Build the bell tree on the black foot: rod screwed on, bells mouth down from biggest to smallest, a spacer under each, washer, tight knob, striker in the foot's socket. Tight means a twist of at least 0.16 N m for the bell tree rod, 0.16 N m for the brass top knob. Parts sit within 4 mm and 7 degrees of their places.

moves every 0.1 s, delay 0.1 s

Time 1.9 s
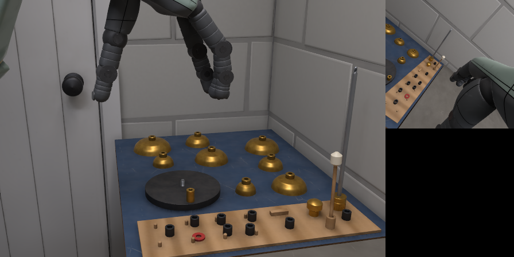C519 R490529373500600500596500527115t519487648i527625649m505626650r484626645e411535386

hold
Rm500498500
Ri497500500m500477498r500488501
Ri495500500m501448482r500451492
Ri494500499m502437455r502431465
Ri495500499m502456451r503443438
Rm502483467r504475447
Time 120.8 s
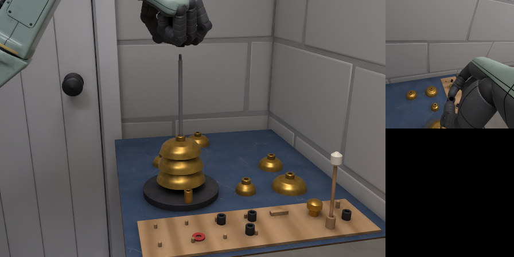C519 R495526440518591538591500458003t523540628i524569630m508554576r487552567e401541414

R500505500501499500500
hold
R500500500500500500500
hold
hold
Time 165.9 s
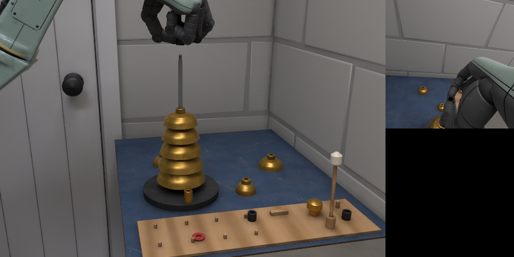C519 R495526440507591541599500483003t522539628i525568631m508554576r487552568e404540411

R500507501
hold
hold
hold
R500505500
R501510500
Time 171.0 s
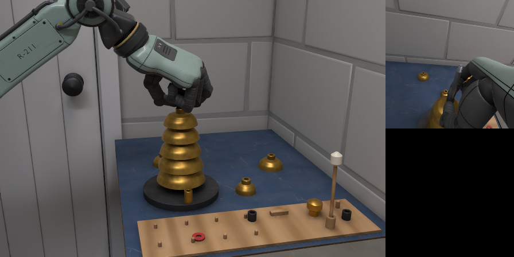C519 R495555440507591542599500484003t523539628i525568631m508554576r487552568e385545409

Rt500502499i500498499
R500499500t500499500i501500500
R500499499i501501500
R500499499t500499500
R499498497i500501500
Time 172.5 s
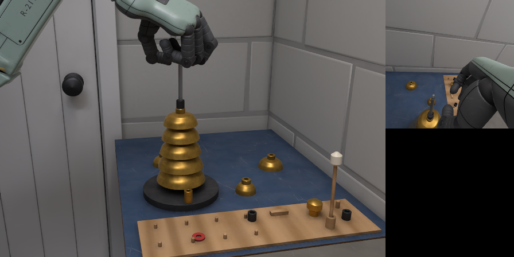C519 R496529434511593535596500472014t522533629i523580630m508553589r487548580e402541411

R518486525498507501500
R523503526498507501500
R527516526498507501500
R528528525499508500500
R529535524500508499500
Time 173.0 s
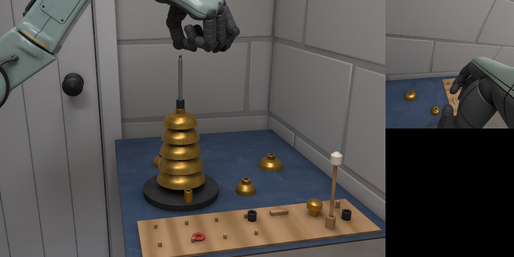C519 R509533447513594530591501458014t522533629i523579630m508553589r487549580e411537420

R528539523501508499500
R527541522501508498500
R526542520501507498500
R525543519502507498500
R525544518502507497500
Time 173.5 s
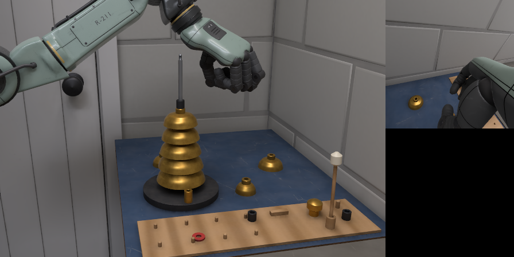C519 R524555459518594530584501446014t522533629i523579630m508553589r487549580e413535425

R524545517502507497500
R524544514503506497500
R524543513503505497500
R523541512503504497500
R522536510
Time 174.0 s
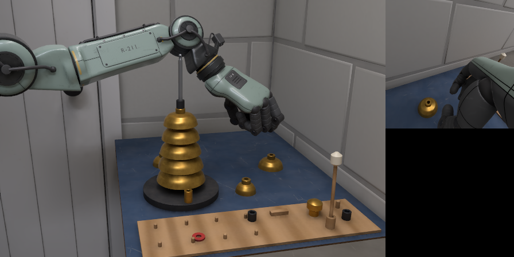C519 R538579468525592531578501437014t522533629i523579630m508553589r487549580e420531430

R518527508502501498500
R512518507
R506510504
hold
hold
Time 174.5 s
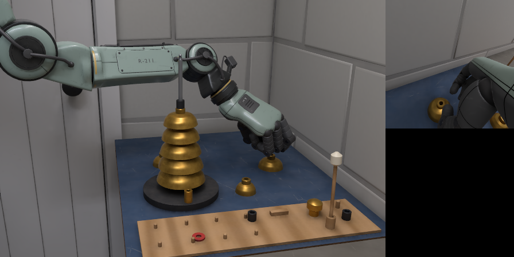C519 R544588471526591533577500437014t522533629i523579630m508553589r487549580e426526433

hold
hold
R504506505
R508512509
R507514508
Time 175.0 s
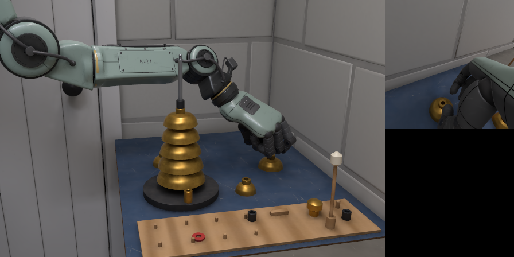C519 R546591473526591533577500437014t522533629i523579630m508553589r487549580e429523435

R504515504
R501512501
R500508500
R499505500
hold
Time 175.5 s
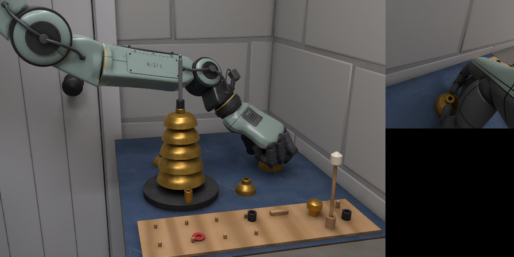C519 R547596474526591533577500437014t522533629i523579630m508553589r487549580e432520437

hold
Rt500501500i500499500
Rt500504500i501495500
hold
Rt499504500i500495500
Ri500495500
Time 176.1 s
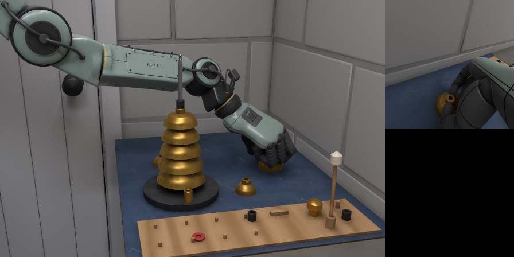C519 R547596474526591533577500437008t523537629i524575631m508553589r487549580e432520437

Ri499500500
Rt500502500i500501500
Rt500503500
Rt500503500
Rt500504500
hold
Rt500502498i501496498m500500499r500500499
Rt500505497i501491496m500500496r500500496
Rt501509495i502488495
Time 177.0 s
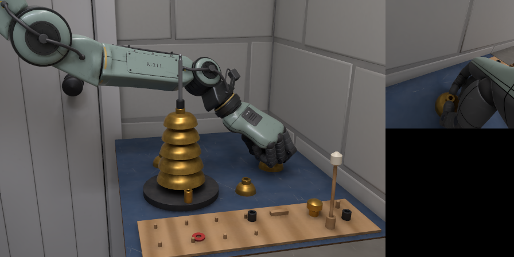C519 R547596474526591533577500437004t523540628i524575630m508553589r487549579e432520437

Ri502490496m500500496r500500496
R499497500i502490496m500500496r500500497
R500492500t500509496m500500496r500500497
R501484500500500499500t500506497i501493497m500500496r500500497
R499478499t499503498i500496498m500500496r500501497
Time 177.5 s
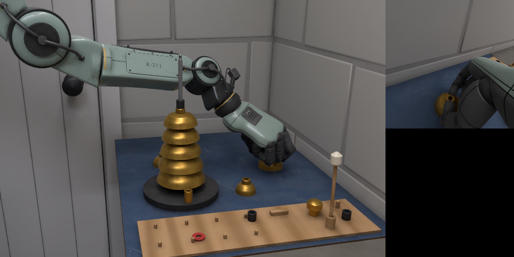C519 R547594474527591533577500437003t523541628i524573631m508553582r487549573e430522436

R496471497m500500496r500501497
R492465495500498500500t501506498i501494497m500500497r500501497
R487464492500497500500t501507498i501493497m500501498
R484465489500497500500t501507497i501493497r500501498
R482466487500496501500t501506498i501494498m500501499r500502499
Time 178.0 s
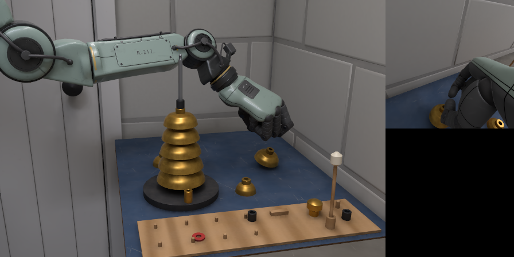C519 R542576471526591533579499439000t523546626i525567628m508554576r487550569e422529431

R479464486500495501500t499496503i499503503m500499513r500498512
R479464485500495500500t499499504i499500504
R487478491t499501503i500499503
Rt500504501i501496501r500500502
Rt500502499i500498499
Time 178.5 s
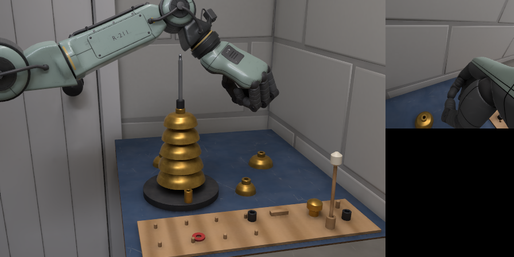C519 R533560465525590535583499444000t522548629i525565631m508552589r487548580e416534427

R501501501t501505497i501495497m500500498r500500498
R500504501t500501498i500499498m500500499
R500510503t500492502i499507500r500500499
R501519506500501501500t500486502i498514500m500500502r500500501
R503526509t500486500i498514500
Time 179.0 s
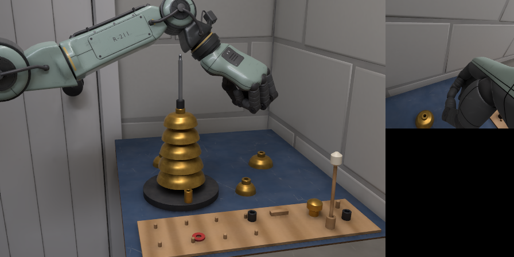C519 R533564466524591535583500444000t522544629i525568630m508553588r487548578e416533427

R506533511
R507537511r500500501
R508535510t500499500
R509530509
R508522508
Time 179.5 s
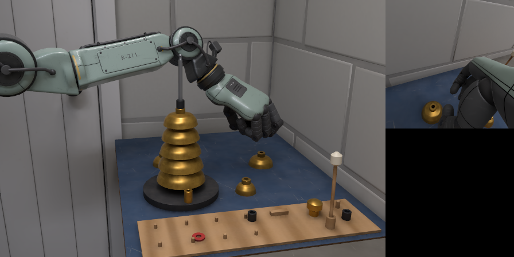C519 R537583472523591535582501443014t522533628i523580630m508553590r487548580e419531430

R506514507500500499500
R503507504
R501502502
hold
hold
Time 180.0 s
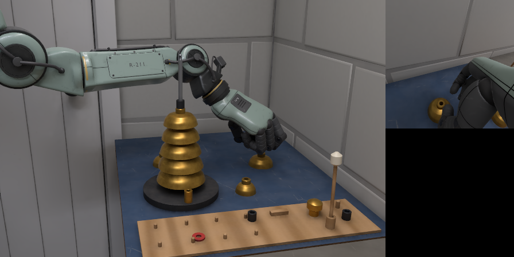C519 R539588475524591535582500443014t522533629i523580630m508553590r487548580e421529432

R504505505
R507511509
R505514508
R502514505
R501512501
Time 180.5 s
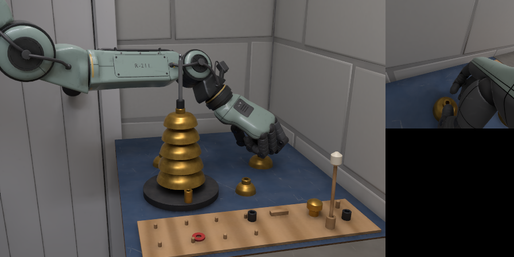C519 R542594478524591535582500443014t522533629i523580630m508553590r487548580e425526435

R500508500
hold
R500502500
hold
hold
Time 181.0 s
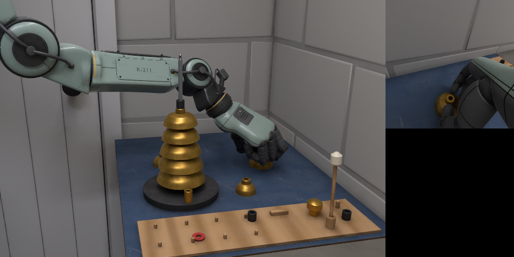C519 R542597478524591535582500443014t522533628i523580630m508553590r487548580e426525435

Rt500501500i500499500
Rt500505500i501496500
hold
Ri501496500
Ri500496500
Ri500496500
Rt499502500i499501500
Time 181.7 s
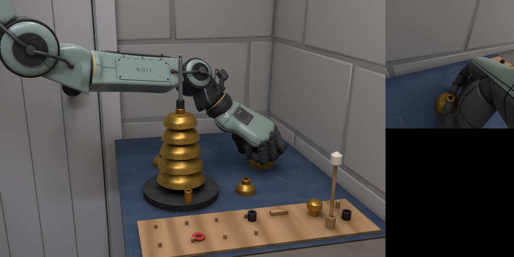C519 R542596478524591535582500443006t523538628i524574630m508553590r487548580e426525435

Rt500503500
hold
Rt500503500
hold
Rt499503500
Rt499498500
Rt500502499i501496499m500500498r500500498
Rt500506497i501492497m500499496r500500496
Rt501509496i502490496
R500500500m500500496r500500496
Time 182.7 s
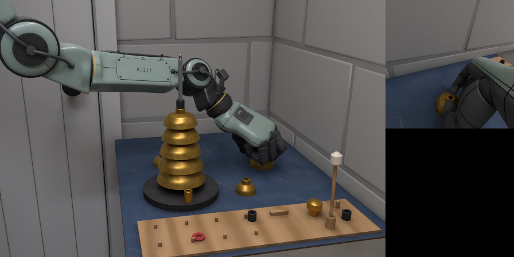C519 R542596478524591535582500443002t523542627i524574630m508552586r487548576e426525435

R499497500t501509496i502491496m500500496r500500497
R500492500t500507497i501493497m500500496r500500497
R501484500t500504499i500496498m500500496r500501497
R500477499t500502499m500500496r500501497
R496469496500499500500m500500496r500501497
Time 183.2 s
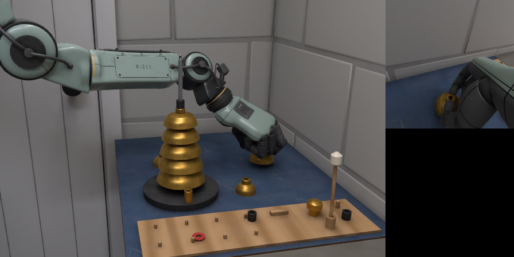C519 R542590478524591535582500443002t522542628i524574630m508552580r487549571e424527434

R491463493500498500500t501504498r500501497
R486461489501497500500t501506498i501495498m500501498
R483461486501497500500t501507497i501493497r500501498
R481461483500497500500t501508497i501492497m500502499r499502499
R479460481500496500500t502509497i502491496m500501499
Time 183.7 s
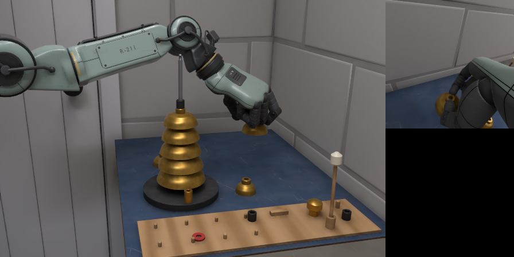C519 R534569471523590536585500447003t522542628i524574630m508553576r486551568e415534428

R478460480500495500500
R477460480500496501500t501510496i502490495
R477460480500496501500
R477459481500495501500
R477460480500495501500
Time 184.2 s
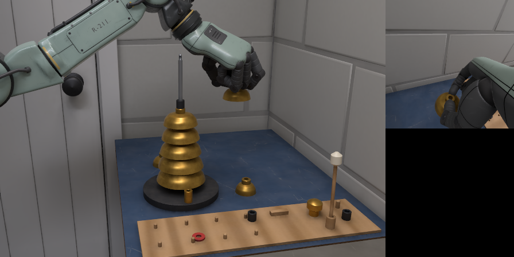C519 R521546460520590538589500454003t522542628i524574630m508554576r486552568e409538422

R477459481500496501500
R476460481500496501500
R476460480500495501500
R474463479500495501500
R473467479499496501500
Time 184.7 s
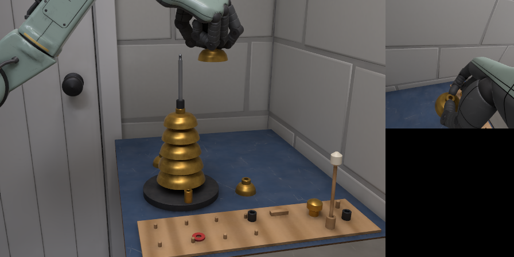C519 R506525449517590540592500461003t522542628i524574630m508554576r486552568e410538418

R474477479499496501500
R477488481500496501500
R482499486
R488508490500499501500
R494515495499499501500
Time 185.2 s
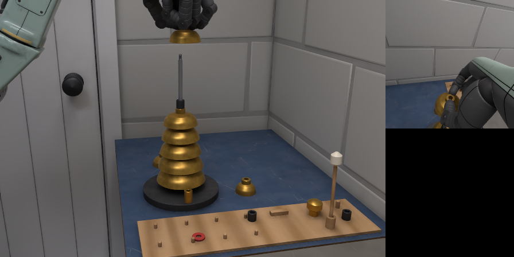C519 R495520440515590540594500466003t522542628i524574630m508554576r486552568e407539414

R498519498
R500517500
R500512500
R500505500
hold
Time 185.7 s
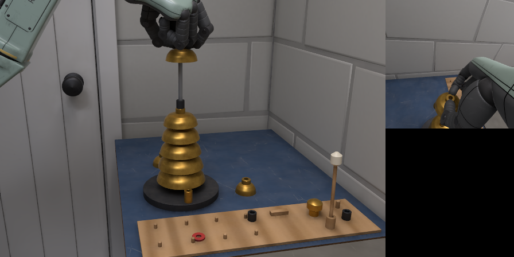C519 R495527440514591539594500467003t522542628i524574630m508554576r486552568e401542413

hold
R499501500
R498503501
R498506501
R500507500
R501508500
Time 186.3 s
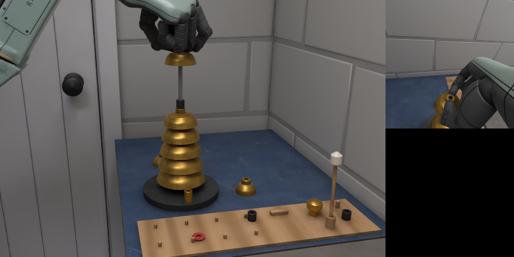C519 R494529440514591539594500466003t522542628i524574630m508554576r486552568e398542413

R501508501
R500505501
R498501501
R497501500
R498501499
